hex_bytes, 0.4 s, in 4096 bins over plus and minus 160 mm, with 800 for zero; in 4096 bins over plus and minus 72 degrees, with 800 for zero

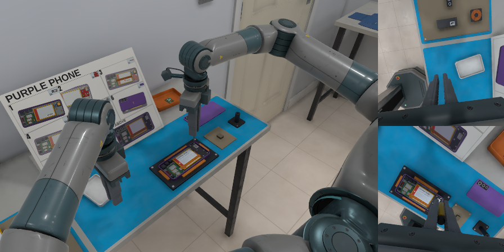R 19 616 688, 0 100 0, 36 0 93, 14. L -185 606 422, 0 100 0, -69 0 73, 13. Base. Camera 1545, 0 66 75, 100 0 0

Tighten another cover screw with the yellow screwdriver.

7FA7FB87D8037FF6B1FFB800800800800800800E69800800800
